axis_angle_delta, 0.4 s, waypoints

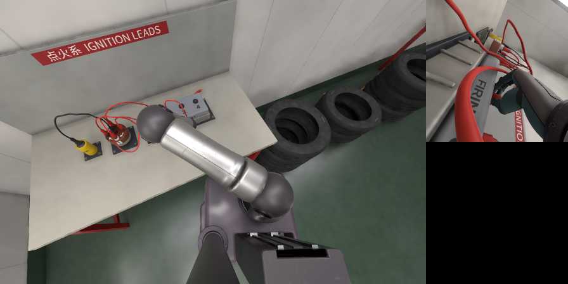R 507 472 128, 80 56 -20, -56 83 8, 8, tips 14 34 124, 23 57 126, 6 58 125, -10 41 58, -21 41 52. Base. Camera 2 155 837, 43 -1 -90, -2 -100 0

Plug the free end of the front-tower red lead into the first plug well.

position: -0.1 -0.2 -1.6; rotation: 0.80 0.60 0.01 9.7; gripper: 0.0; thumb: 1.1 5.4 -4.0; index: -0.7 -3.2 -1.8; middle: -0.2 -3.0 -2.0; ring: -0.1 0.1 -0.2; little: 0.0 0.1 -0.1
base: 0.0 0.0 0.0
